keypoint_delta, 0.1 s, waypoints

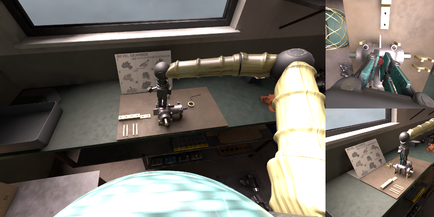R -1 595 558, -1 100 -1, 11 1 99, 13. Base. Head -2 49. Camera 735, 0 75 66, 100 0 0

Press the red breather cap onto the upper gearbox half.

R499499500501500484504501517 B500500500 E504500
